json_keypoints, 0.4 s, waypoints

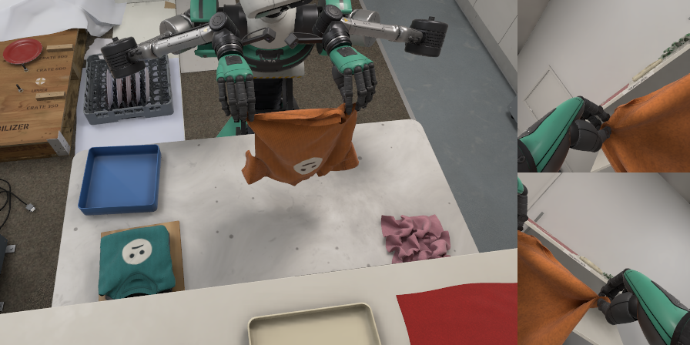R 586 -82 424, 69 11 -71, 70 11 70, 0, tips 18 48 121, 20 61 126, 4 55 124, -13 52 121, -28 54 109. L 570 153 426, 68 18 -71, -69 -17 -70, 0, tips 19 -46 121, 28 -58 126, 4 -53 125, -12 -50 122, -27 -52 110. Base. Camera 1158 -92 1093, -53 4 -85, 4 100 2
{"right": {"points": [502.3, -95.9, 509.8, 578.5, -83.6, 417.3, 592.5, -81.4, 431.4], "thumb": [17.8, 47.7, 120.5], "index": [20.4, 61.5, 126.2], "middle": [4.0, 54.5, 123.7], "ring": [-12.8, 52.0, 121.5], "little": [-27.9, 53.8, 109.3]}, "left": {"points": [488.0, 131.0, 511.6, 562.8, 151.3, 419.4, 576.6, 154.6, 433.5], "thumb": [18.8, -46.4, 121.4], "index": [28.1, -57.8, 126.1], "middle": [3.9, -53.1, 124.5], "ring": [-12.5, -50.1, 122.0], "little": [-27.4, -51.9, 109.6]}, "base": [0.0, 0.0, 0.000]}

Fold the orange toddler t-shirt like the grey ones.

{"right": {"points": [503.1, -95.9, 510.2, 579.2, -83.6, 417.7, 593.3, -81.4, 431.7], "thumb": [18.8, 67.2, 110.1], "index": [19.7, 41.1, 117.9], "middle": [4.1, 49.7, 121.6], "ring": [-12.8, 52.8, 121.5]}, "left": {"points": [488.3, 131.1, 511.5, 563.1, 151.4, 419.3, 576.9, 154.7, 433.4], "thumb": [19.2, -68.3, 109.8], "index": [20.2, -38.3, 118.7], "middle": [4.9, -46.4, 120.6], "ring": [-12.5, -49.0, 122.0], "little": [-27.2, -52.2, 109.6]}, "base": [-19.7, -1.2, 0.008]}
